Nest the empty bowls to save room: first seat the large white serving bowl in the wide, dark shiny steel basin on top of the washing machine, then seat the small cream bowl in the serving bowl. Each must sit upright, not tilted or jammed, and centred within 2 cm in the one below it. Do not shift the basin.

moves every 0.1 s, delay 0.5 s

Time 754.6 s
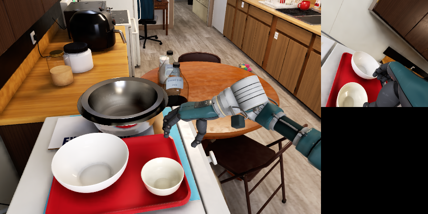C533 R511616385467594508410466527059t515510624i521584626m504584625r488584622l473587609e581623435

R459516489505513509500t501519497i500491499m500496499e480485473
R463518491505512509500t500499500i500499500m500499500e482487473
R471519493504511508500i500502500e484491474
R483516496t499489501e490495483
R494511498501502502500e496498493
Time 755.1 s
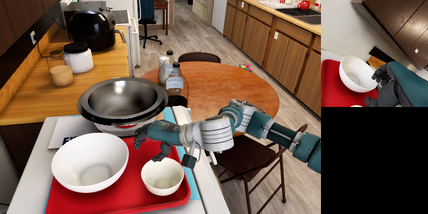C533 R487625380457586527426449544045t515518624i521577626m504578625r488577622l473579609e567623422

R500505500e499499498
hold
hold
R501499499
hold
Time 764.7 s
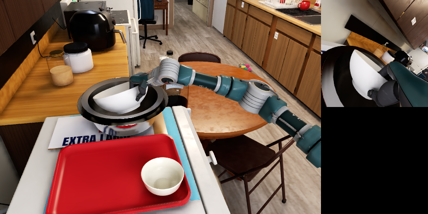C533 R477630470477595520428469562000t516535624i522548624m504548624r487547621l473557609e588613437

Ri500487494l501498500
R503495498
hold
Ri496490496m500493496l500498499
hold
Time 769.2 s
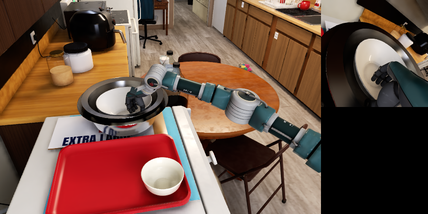C533 R476649471500600499425500566043t515514624i521572625m504572625r487573622l473575609e573616426

R508468491503500503500t500503500
R509467487503500504500
R509475488503500503500
R506484491502500502500
R503493494501500501500
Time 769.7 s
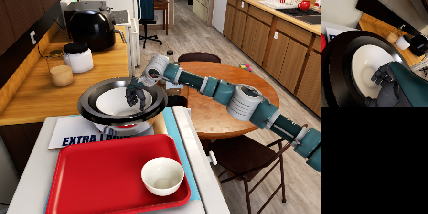C533 R478639469499600500425499566039t515518624i521572625m504572625r487573622l473575609e573611425

hold
hold
R505501492
R509502484501500501500
R515504472503499503500
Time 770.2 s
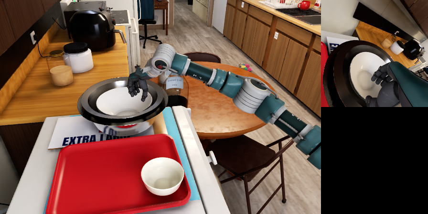C533 R480626464494600505425492566037t515521624i521572625m504572625r487573622l473575609e579607429

R520507461503499504500
R522509453503500504500
R523510449504500504500e520509514
R523510448504499505500e514506510
R524510449503499504500e510505507
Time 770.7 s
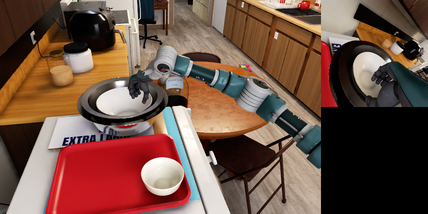C533 R482626460493599507425490566037t515521624i521572625m504572625r487573622l473575609e582608432

R524510449503500504500
R524511449504500504500
R523511449504500504500
R523510449504499504500
R523510448504499504500
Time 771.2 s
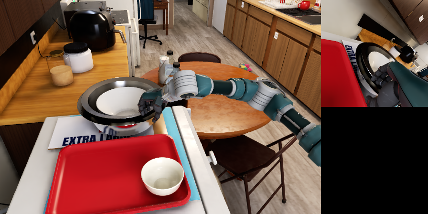C533 R492631435483597514426478563037t515521624i521572625m504572625r487573622l473575609e594613441

R523510448504500504500e484490488
R523510449504500504500e481486484
R523510450504500504500
R522510452504500504500
R520509456503499504500e476485474
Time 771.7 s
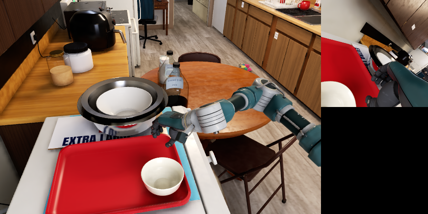C533 R504637408474594522428466561037t515521624i521572625m504572625r487573622l473575609e594614441

R515506468502500502500e484482478
R510503480502500501500e491483484
R505501490e496491492
R502500497500500500500e500497498
R501500500
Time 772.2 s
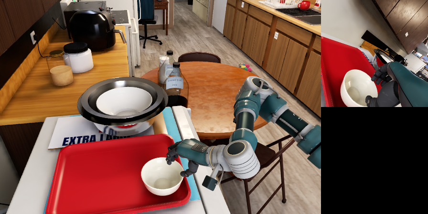C533 R515643380465589529432455557037t515521624i521572625m504572625r487573622l473575609e579605429

hold
hold
hold
hold
R500500498
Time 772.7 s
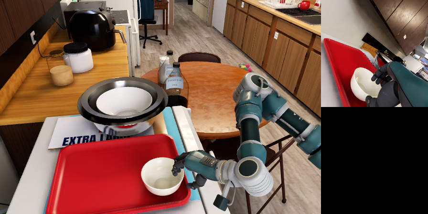C533 R517644375464588530432453557037t515521624i521572625m504572625r487573622l473575609e577600424

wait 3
R500505500
R498512502
R496520504
R495524505
R494523504
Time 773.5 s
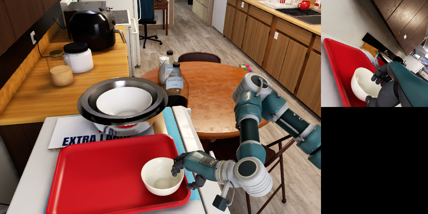C533 R517644374464588530432453557037t515521624i521572625m504572625r487573622l473575609e577600423

R495519504
R496515503
R497512503
hold
R501501500
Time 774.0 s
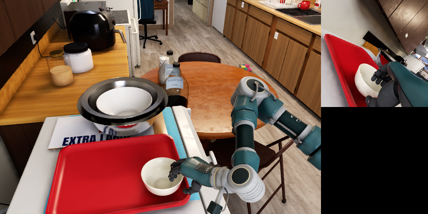C533 R515653376464588530432453557037t515521624i521572625m504572625r487573622l473575609e575604424

hold
hold
Rt500502500i500497500m500497500r500497500l500497500
Rt500504500i500495500m500495500r500495500l500495500
Rt500504500i500495500m500495500r500495500l500495500
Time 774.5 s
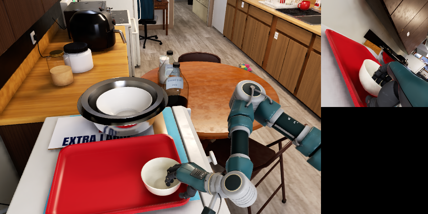C533 R513660378464588530432453556037t515521624i521572625m504572625r487573622l473575609e574608425

Rt500504500i500495500m500495500r500495500l500495500
Rt500504500i500495500m500495500r500495500l500495500
Rt500504500i500495500m500495500r500495500l500495500
Rt500504500i500495500m500495500r500495500l500495500
Rt500504500i500495500m500495500r500495500l500501500
Rt500504500i500495500m500495500r500495500
Rt500504500i500495500m500495500r500494500
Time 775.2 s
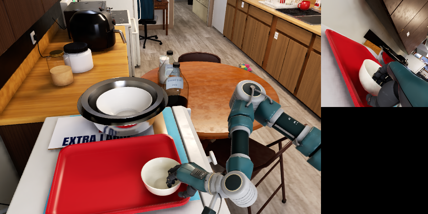C533 R513660378464588530432453556026t515525624i521566625m504566625r487566622l473568609e574608425

Rt500504500i500494500m500495500r500494500
Rt499504500i500500499m500495500r500494500
Rt499504500i500501499m500495500r500500499
Rt500505500
Rt500501500m500499499r500499499
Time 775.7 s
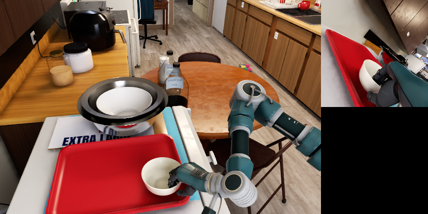C533 R513660378464588530432453556011t516532624i521558626m504557625r487557622l473567609e574608425

Rt501512495i499493498m501495497l500499500
Rt503526488i499486495m501491495r501497499
Rt505534482i499481492m501488494r501495498l500498500
R501499499t504532483l500498500
R501494499t503529485i498484493
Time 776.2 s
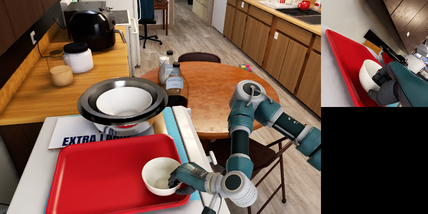C533 R513659378464588530432453556004t515537625i521558625m504553626r487555621l472567609e574608425

R501488498t501523490i496488495m501492496r500498499l500498500
R501480498
R501475499i498487494l501498500
R501477499t501525488i499484493m501490495r500497499l501498500
R502483499t501528486i499481492m501489494
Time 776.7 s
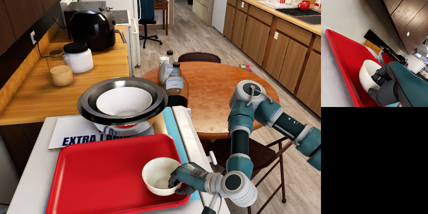C533 R513659378464588530432453556000t517539623i524555625m504552625r488554621l472565609e574608425

R502491499t502531483i498479490m501488493r501496499l500498499
R501496499
Rr501495498
Rt500532483
R501498500
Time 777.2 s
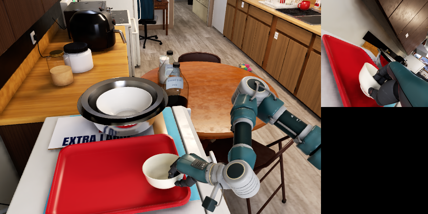C533 R513650378464589530432453557000t517540623i522557625m504552626r487553621l473562609e577605426

R500494504
R497488509t499532483l500499500
R492478519
R488469528
R486464534m496488493l501499500
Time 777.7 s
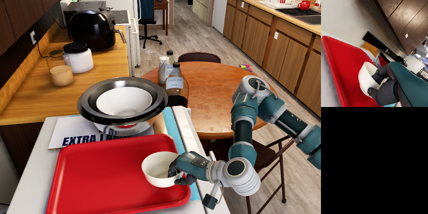C533 R512648378464589530432453557000t519539623i524556625m509551625r488552621l473561609e577604426

R485463536e522500516
R483465538e520501514
R482468540e517505513
R481473543e515509513
R481477546501500502500e512508510
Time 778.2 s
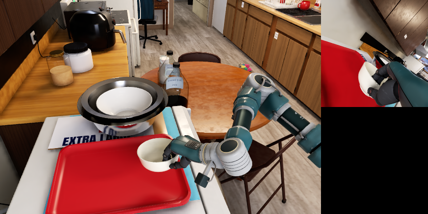C533 R508638389465589530432454557000t518539623i524556625m508551625r488553621l474562609e583604431

R480481547t499531484m500489494l501500500e510507508
R479486548e507507506
R479491548e505507505
R479494549t498531484l498500500
R479496549
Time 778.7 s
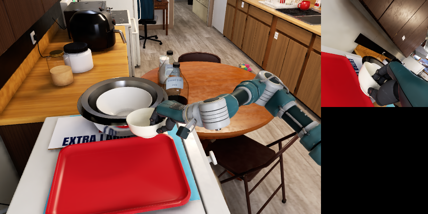C533 R498622412465589530432454557000t518539623i524556625m505551625r488553621l474562609e593605438

R479498549
R478498549m499489493r500495498l501498500
R478498549501500502500
R478498549
R479501548t498531484i495479490m503491495r501495497l499499500
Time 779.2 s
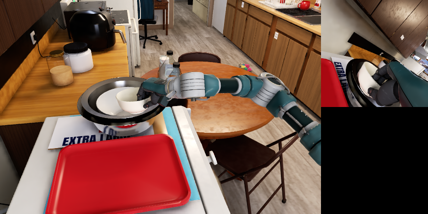C533 R487617439465589530432454557000t518539623i524556625m506551626r488553621l474562609e596608441

R481511542500500500500
R484521535498500499500
R489531522497500497500t498531484i497479489m503490494r501496498l500498499
R494537510496500494500
R498539502495500494500
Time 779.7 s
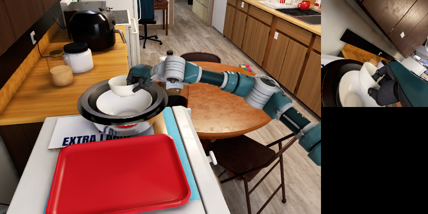C533 R474617470465589530432454557000t518539623i524556625m502550625r487552621l474561609e589609437

R500538499495500494500t497530485r500497499
R501533499496500495500
R501527499498500497500
R502521497498500497500
R504518496497500497500
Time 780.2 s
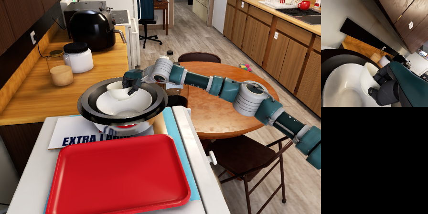C533 R469633481472593524429463559000t517540623i521556625m504551625r488551620l473559608e580611431

R504514495497500497500
R505511495498500496500
R505510494498500496500
R505510494498500497500
R505509496497500497500t496528486i499482492m500491495
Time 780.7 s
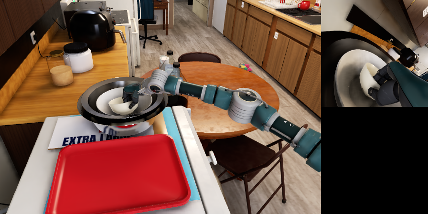C533 R468650481480597516426474562000t517540623i521556625m505551625r488551621l473559608e575618429

R504507496t494521490i499487494m500493496r500499500l500501501
R503504496499500498500
Rt495522490i500488495m501494497
Rt496523490l500499500
Rt496525489i500487495
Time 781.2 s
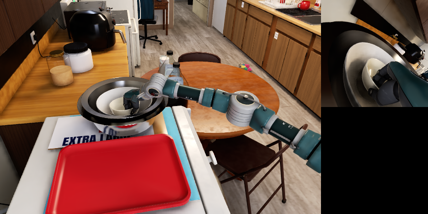C533 R470655479485598512425481563000t516539624i521555624m504550625r488550620l473559608e573619427

Rt497528487i500485494m501492496l500498500
Rt498532484i500483492r500498499
R504499497t499533483i499482491m501491495l500498499
R505499496
Rt498531485i498485493m501492496r501497499l500499500
Rt496523490i499489495m501494497r501498499l500501500
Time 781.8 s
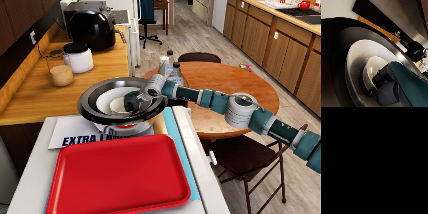C533 R470657479488599511424484563000t515537624i520554624m504550625r488550620l473559609e572620426

hold
Rt497524489r500498499l500499500
Rt498513496i500494498m501497499r500499500l500499500
R503499498t501500500i501500500m500499500r500499500
Rt500499500i501501500m500501500r500501500l500501500
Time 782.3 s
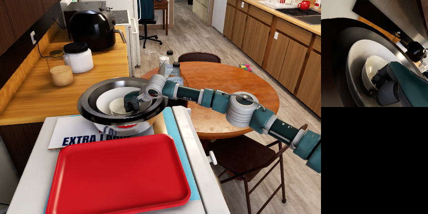C533 R470657479488599511424484563000t515537624i522553624m503550625r488551621l473557609e573620427

Rt500499500i501502500m500502500r500502500l500503500
Rt499499500i501502500r500503500l500504500
Rt499498500i501503500m500503500r500503500l500504500
Rt500493500i500510501m500512500r500508500l500508500
Rt500491500i499514501m500512500r500514500l500510501
Ri499510501m500512500
Ri499503500m500506500l500504500
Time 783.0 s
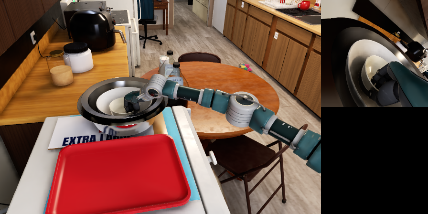C533 R470657479488599511424484563004t515535625i522555624m504552625r488552621l473558609e573620427

hold
hold
R503496498r500501500
R503490498
R503484497
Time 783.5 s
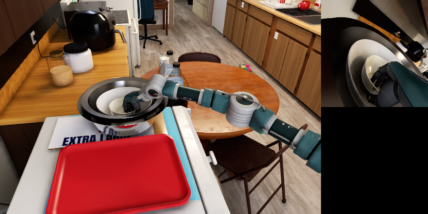C533 R470657479488599511424484563027t515526625i522569625m504567625r488567621l473570609e573620427

R503480497
R503477497500500501500t500501500
R504476496
R505471496501500501500
R506464494502500502500
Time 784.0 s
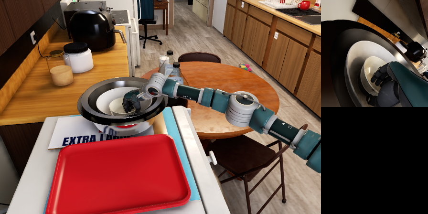C533 R470655479488599511424484563029t515525625i521568625m504568625r488569621l473571609e573619427

R509459490502500502500
R511456487502500502500e510480503
R514456483502500502500e514480506
R517457478502500503500e519482511
R519462476502500503500e520487513
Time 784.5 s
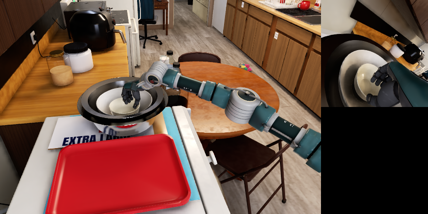C533 R471639477486598512424482563028t515526625i521568625m504568625r488569621l473571609e573612425

R519466476
R515474479501500501500
R510482485501500501500
R507491492
hold
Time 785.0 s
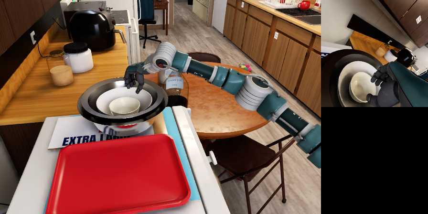C533 R477618470482597515425476562028t515526625i521568625m504568625r488569621l473571609e581604429

R502499498
hold
hold
hold
hold
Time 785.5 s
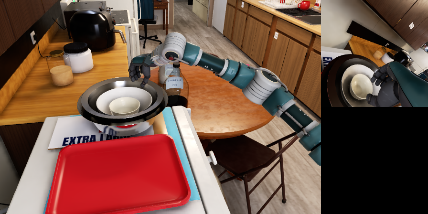C533 R482608462480596517426474562028t515526625i521568625m504568625r488569621l473571609e587600432

R501499500
hold
hold
hold
hold
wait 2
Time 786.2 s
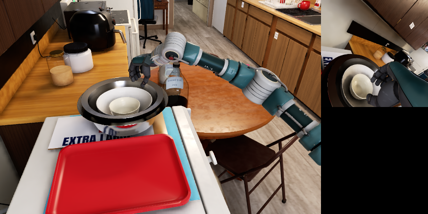C533 R482608462480597517426474562028t515526625i521568625m504568625r488569621l473571609e587600432

hold
hold
hold
hold
hold
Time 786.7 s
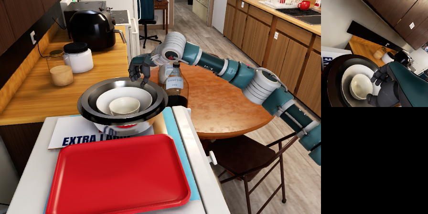C533 R482608462480597517426474562028t515526625i521568625m504568625r488569621l473571609e587600432

hold
hold
hold
hold
hold
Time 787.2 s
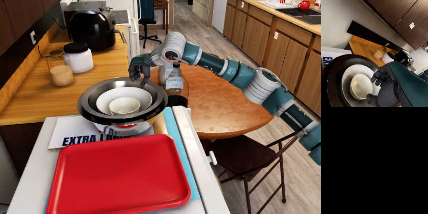C533 R482608462480597517426474562028t515526625i521568625m504568625r488569621l473571609e587600432

done
